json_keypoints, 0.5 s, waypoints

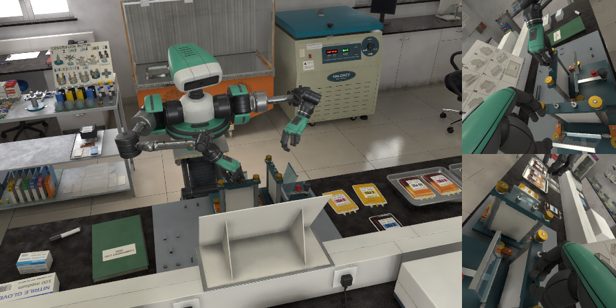R 479 74 218, 0 1 -100, 26 97 1, 8, tips 15 36 123, 24 57 125, 6 60 125, -10 41 62, -22 40 56. L 428 342 314, 0 0 -100, -50 86 0, 34, tips 15 -22 124, 24 -72 125, 6 -71 125, -10 -40 66, -21 -39 59. Base. Camera 1816 -171 1187, -84 15 -52, 21 98 -4
{"right": {"points": [478.7, 73.8, 337.9, 475.5, 61.0, 217.9, 482.7, 87.9, 218.0], "thumb": [15.0, 35.8, 123.5], "index": [23.8, 56.8, 124.9], "middle": [6.3, 60.5, 125.0], "ring": [-9.9, 41.0, 61.6], "little": [-21.6, 39.9, 56.1]}, "left": {"points": [427.1, 341.6, 434.2, 413.8, 365.7, 314.2, 441.3, 318.7, 314.1], "thumb": [15.4, -21.9, 124.0], "index": [23.7, -71.5, 125.2], "middle": [6.1, -71.2, 125.2], "ring": [-9.8, -40.4, 66.0], "little": [-20.9, -39.3, 59.1]}, "base": [0.0, 0.0, 0.000]}

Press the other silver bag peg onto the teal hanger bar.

{"right": {"points": [479.7, 74.1, 339.5, 474.2, 53.2, 219.4, 485.7, 95.9, 219.6], "thumb": [15.0, 25.5, 124.4], "index": [24.3, 63.7, 125.8], "middle": [6.3, 64.5, 125.0], "ring": [-9.9, 41.1, 64.8], "little": [-21.2, 39.1, 59.8]}, "left": {"points": [427.6, 341.5, 434.0, 414.2, 365.5, 314.0, 441.7, 318.5, 313.9], "thumb": [15.6, -21.5, 124.5], "index": [23.9, -71.7, 125.2], "ring": [-9.9, -40.6, 65.2], "little": [-21.4, -39.2, 58.6]}, "base": [0.4, 0.4, 0.000]}
